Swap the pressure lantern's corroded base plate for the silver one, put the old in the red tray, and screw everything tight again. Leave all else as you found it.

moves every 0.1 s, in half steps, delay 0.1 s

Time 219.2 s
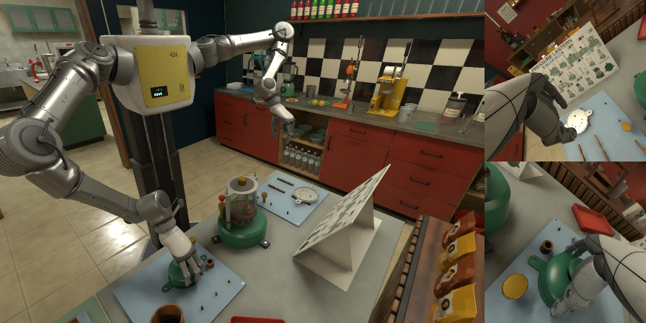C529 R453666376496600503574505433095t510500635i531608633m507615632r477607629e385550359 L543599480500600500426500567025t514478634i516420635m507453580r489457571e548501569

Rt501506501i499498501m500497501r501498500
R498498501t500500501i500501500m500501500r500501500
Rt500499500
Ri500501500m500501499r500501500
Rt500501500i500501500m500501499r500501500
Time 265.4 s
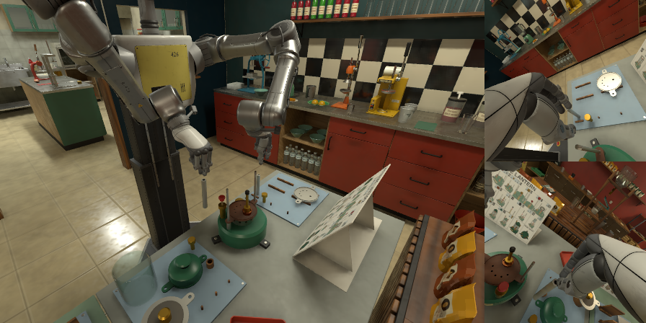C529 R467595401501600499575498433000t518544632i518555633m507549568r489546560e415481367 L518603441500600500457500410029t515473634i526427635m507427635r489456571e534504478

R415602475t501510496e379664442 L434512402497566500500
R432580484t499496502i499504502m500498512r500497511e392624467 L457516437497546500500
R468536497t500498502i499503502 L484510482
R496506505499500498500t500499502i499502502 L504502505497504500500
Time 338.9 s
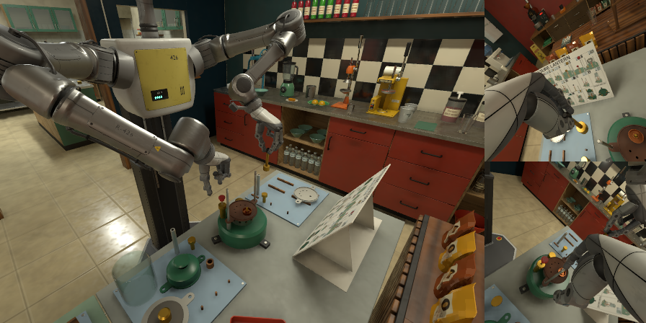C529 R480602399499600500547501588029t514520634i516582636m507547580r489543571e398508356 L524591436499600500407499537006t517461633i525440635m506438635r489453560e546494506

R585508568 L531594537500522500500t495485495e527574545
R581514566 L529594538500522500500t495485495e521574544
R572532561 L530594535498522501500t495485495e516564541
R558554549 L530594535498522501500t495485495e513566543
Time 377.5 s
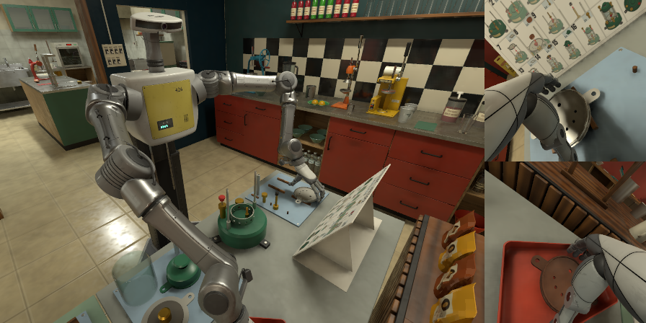C529 R508668310495600507573508433104t508480628i525623629m507623629r489623626e429571369 L574668474496600504426495567104t506531622i525367622m507368622r488367618e554554553

L497504500t500499501i500501500m500501500
Lt500502500
hold
Lt500502499
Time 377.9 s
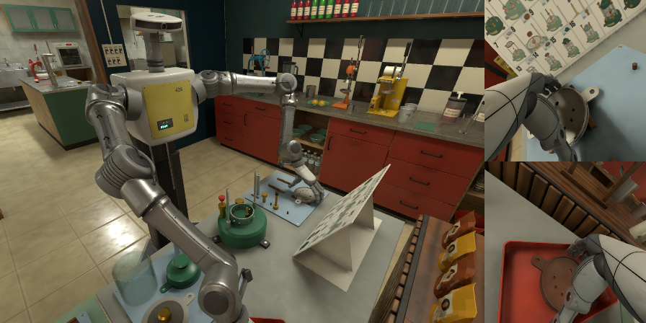C529 R508668310495600507573508433104t508480628i525623629m507623629r489623626e429571369 L574669474496600504426495567104t506530624i525369622m507369623r488368619e554556553

Lt501492504i502502502m500502502r499502502
Lt501488506i503505503r499506503
Lt501494503i503506503m501502502
Lt501491504i504502502m503502502r498506503
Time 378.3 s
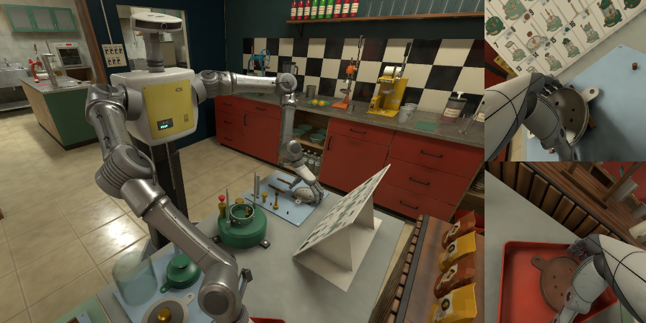C529 R508668310495600507573508433104t508480628i525623629m507623629r489623626e429571369 L574669474496600503426495567104t507522628i527372625m507371624r488372621e554556553

Lt502486505i503506502m501506501r497506502
Li503506502m498506501r497506502
Lt502486504i502506502m496506501r497506502
Lt502485503i501506502m499502502r497506502
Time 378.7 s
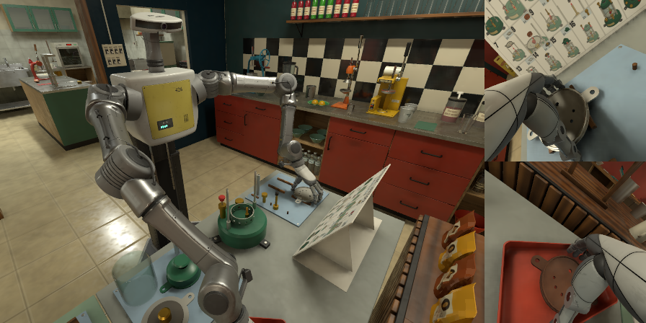C529 R508668310495600507573508433104t508480628i525623629m507623629r489623626e429571369 L574669474496600503426495567104t509509633i531379627m507376626r484379624e554556553

Lt502485503i500506502m501502502r497506502
Lt502485503i500506502r497506502
Lt502485502i500506502r497506502
hold
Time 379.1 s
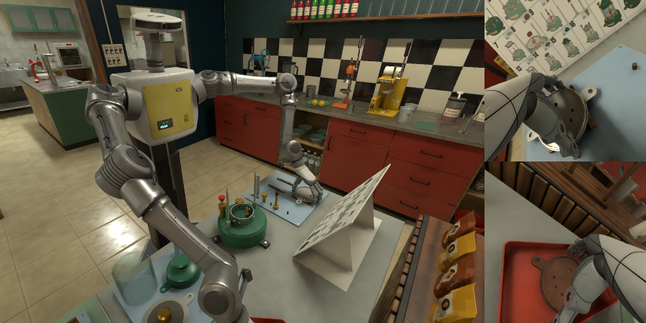C529 R508668310495600507573508433104t508480628i525623629m507623629r489623626e429571369 L574669474496600504426495567104t510503634i532383629m507376627r480381625e554556553

Lr498507502
R495494506 L498494501t502487502m500503501r500507502
R494482505e508490507 L498484501i499504501e501486489
R495468504e509478508 L497470500e501470489
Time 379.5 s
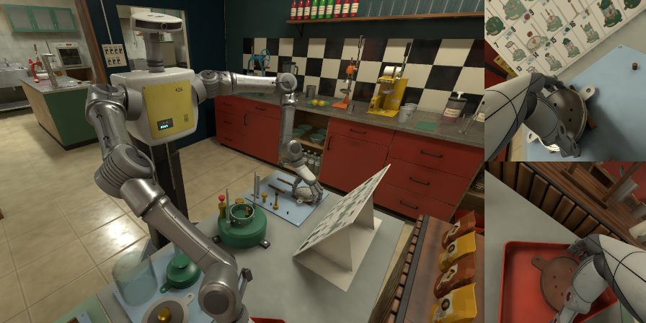C529 R508667310495600507573508432104t508480628i525623629m507623629r489623626e428571369 L574669474496600504426495567104t510502635i533384629m507376628r477382625e554556553

R496454505e506468505 L497456500e501460492
R494446505e503458500 L496446501e502454496
R494444505e503458500 L497444500e501452494
R495452506e504464505 L498450501e501456494
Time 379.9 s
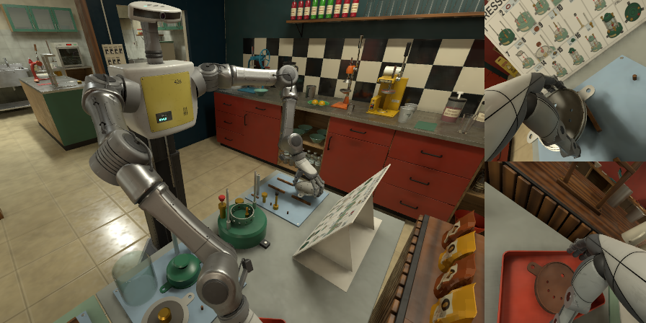C529 R508657310496600507573508433104t508480628i525623629m507623629r489623626e429561369 L574659474496600503426495567104t510502635i532384629m507377628r477382625e554547553

R494454505e505466506 L498454501e501458494
R495454504e505466506 L498454501e501458492
R495454504e505468506 L497454500e501458492
R495452506e504466505 L497452500e501458492
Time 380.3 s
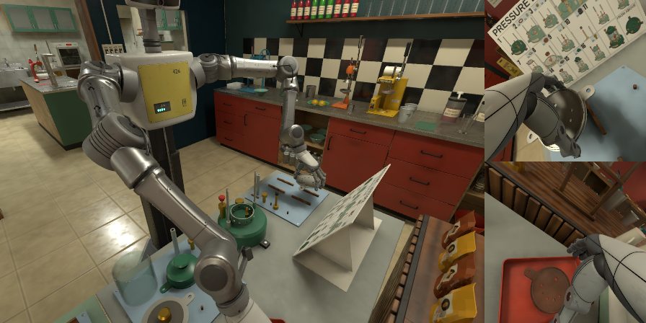C529 R508647310496600507573508432104t508480628i525623629m507623629r489623626e428551369 L574649474496600503426495567104t510502635i532384629m507377628r477382625e554536553

R495452506e504464505 L497452500e502458493
R494458505e508470507 L497458500e501462492
R494472505e510484513 L498472501e500474490
R495486504 L498486501
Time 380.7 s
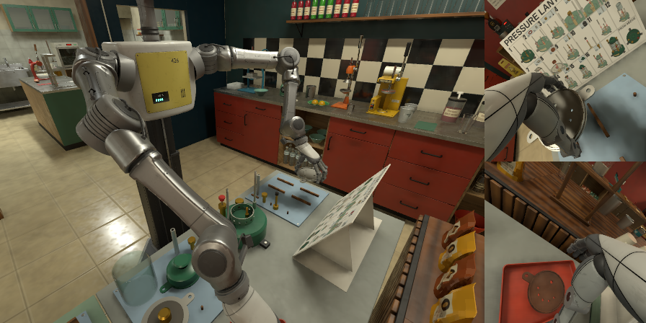C529 R508638310496600507573508433104t508480628i525623629m507623629r489623626e429542369 L574640474496600503426495567104t510502635i532384629m507377628r477382625e554527553

hold
hold
hold
hold
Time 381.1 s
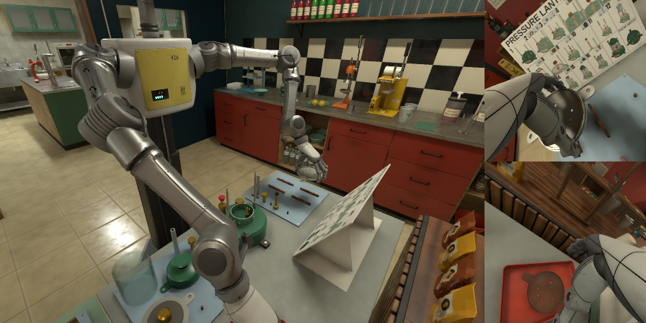C529 R508638310495600507573508433104t508480628i525623629m507623629r489623626e429541370 L574640474496600503426495567104t510502635i532384629m507377628r477382625e554525552

hold
Ri499498501m499494501r500499500
Rt500503502i496495503m498466499r499481503
Rt501506504i493492504m498441482r499441491
Rt501509505i493491504m500437462r500425462
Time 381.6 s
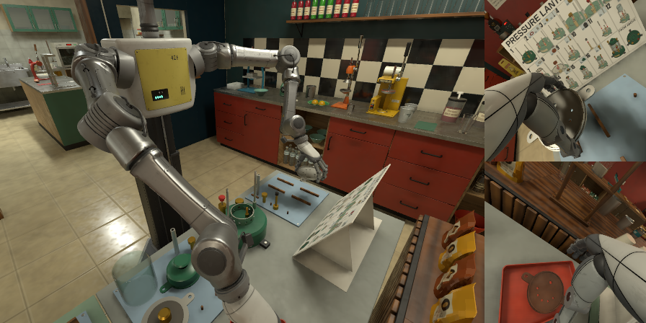C529 R508638310495600507573508433104t508481628i524621630m506612630r488619627e429540370 L574640474496600503426495567104t510502635i532384629m507377628r477382625e554525552

Rm502459454r501445446
Rm502483469r502478457
hold
Rm500499496r501500494
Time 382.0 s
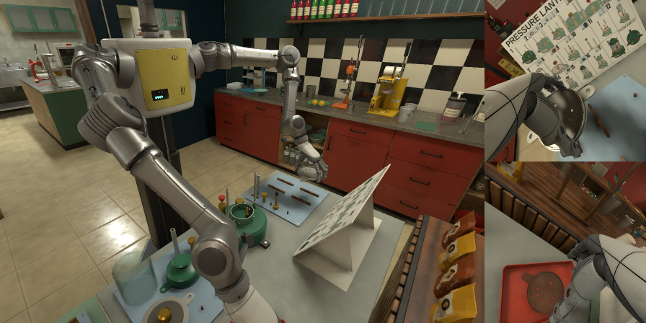C529 R508638310495600507573508433075t509489633i517612634m506548584r489543578e429540370 L574640474496600503426495567104t510502635i532384629m507377628r477382625e554525552

hold
hold
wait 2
R489488521502500496500t501505501i500493502 L481486492
R480480543507500492500t501508501i499489502e460458468 L464472480500502500500
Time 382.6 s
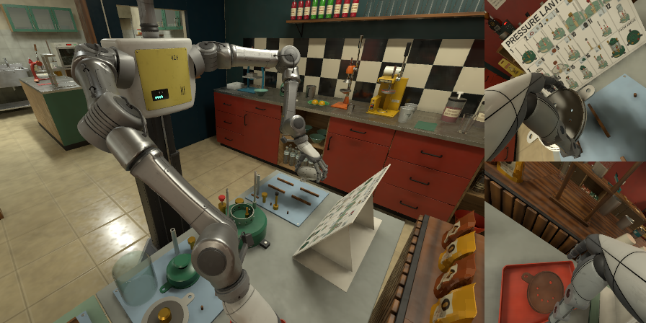C529 R508638310495600507573508433074t509490633i517612634m506547580r490543572e429540370 L574640474496600503426495567104t510502635i532384629m507377628r477382625e554525552

R467474566513500487500t502510501i500487501e430458455 L446458466
R462470585517500482500t502510500i500489500 L430450455502502499500
R459466595520500480500t502510500i500491500 L424444450e506468455
R460466596521500479500t502509500i500491500 L424442450502502499500e505466451
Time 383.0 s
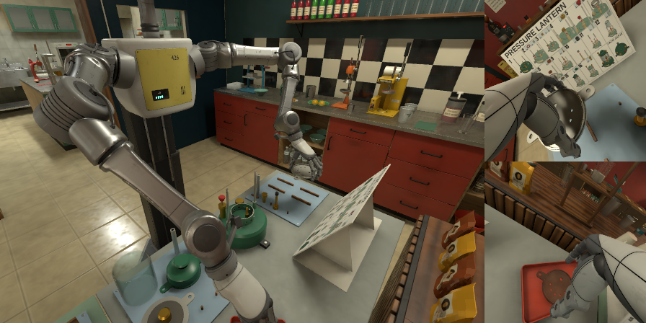C529 R504633323504599514574507433056t510501634i517598636m506547580r490543572e413531360 L563632467496600503427495568104t510502635i532384629m506377628r477382625e554521548

R463468597523500480500t502510500i500490500 L424442450502504499500e502470443
R463466596523500480500t502510500i500491500 L424444450e502472443
R465466595520500480500t502510500i500491500 L425446452e499474440
R465466595520500480500t502509500i500495500 L423444453502502499500e496470432
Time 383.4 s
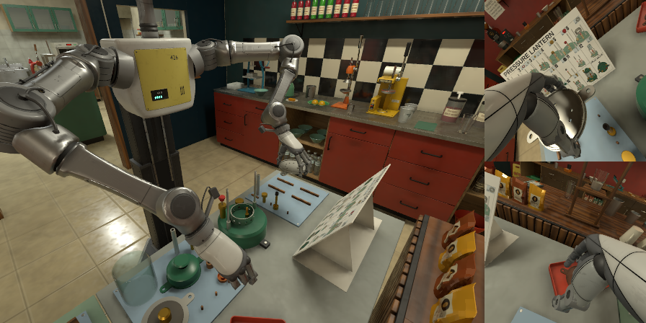C529 R497625343519594527574505433038t512513634i517586636m506547580r490543572e390533355 L547620455497600504428495569104t510502635i532384629m506377628r477382625e555514538

R465466595520498480500t500498500i500497499 L422444451502504499500e492470428
R465466595520498480500t500502500i500493499m500500499r500500498 L421448450e489472423
R465468595520500480500t500499500i500498500m501500500r499500500 L420456448e486480420
R466468594520500480500t501504500 L418460447500502500500e481480413
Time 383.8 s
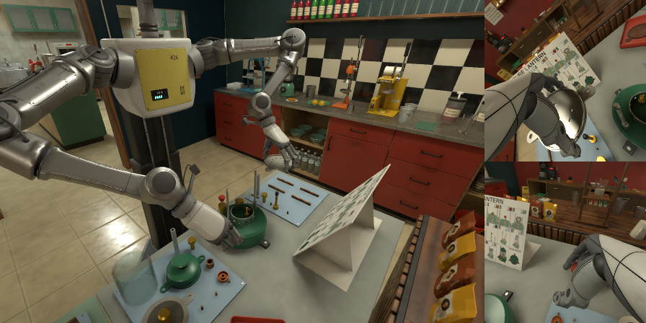C529 R490617364532586539574502433030t513517634i517580635m506547580r490544571e372540356 L530608444498600504429495570104t510502635i532384629m506377628r477382625e553508524

R466468594520500480500t500503500i500499500m500500501r500500501 L414466445502504499500
R468468596520500480500i499501500 L414472445
R467470591520498480500 L413476446500504500500e464490407
R471472583517498482500 L417478448500504500500e460490412
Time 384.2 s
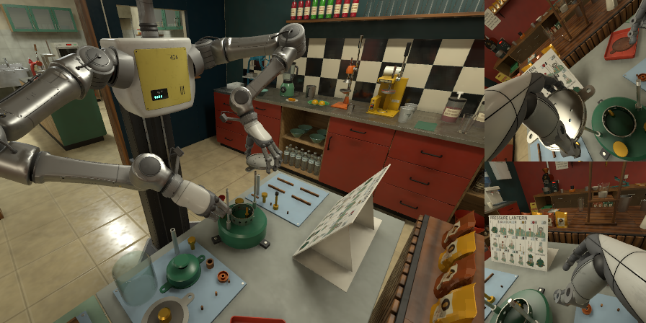C529 R483610384544575550574501433025t514521634i517578635m507547580r489544572e358551361 L512601432498600505430495571104t510502635i532384629m506377628r477382625e548505504

R479478564513500487500i500501500 L430498455e463508422
R487484543510500490500 L446520466500502500500e470522438
R496492524 L469534483
L493534498
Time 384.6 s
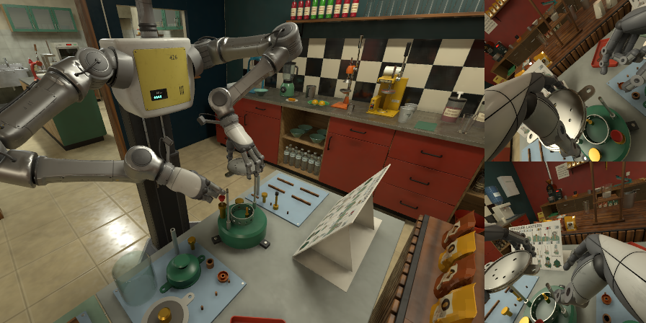C529 R479604398551565556574500433026t514522634i516580636m507547580r489544572e350559366 L496601422499600506431495572104t510502635i532384629m506377628r477382625e540506487

L502518503
hold
hold
hold
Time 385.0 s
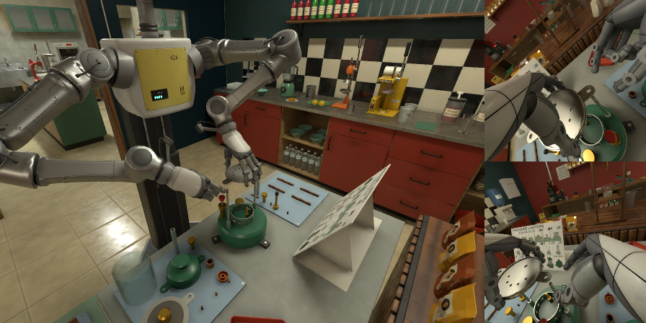C529 R479604399552564557574500433026t514522634i516580636m507547580r489544572e349560367 L495606421498600506431495573104t510502635i532384629m506377628r477382625e540511485

hold
L501498504
R502500503 L502498506
R505500504 L503498508
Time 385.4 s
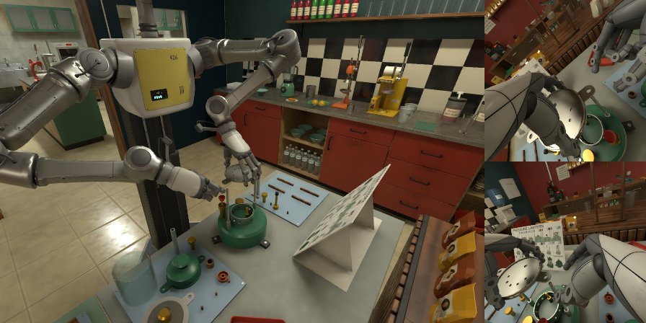C529 R479604399552564557574499433026t514522634i516580636m507547580r489544572e349560367 L495606421498600506431495573104t510502635i532384629m506377628r477382625e540511485

L503498508
hold
hold
hold
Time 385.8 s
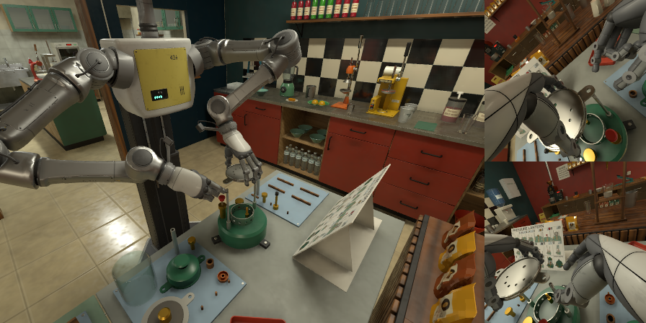C529 R479605399552564557574500433026t514522634i516580636m507547580r489544572e350560367 L495606422498600506431495573104t510502635i532384629m506377628r477382625e540511486

R505506509 L498512501500498500500
R509512515 L497526500
R512514516 L498526501
R512512516 L500520503
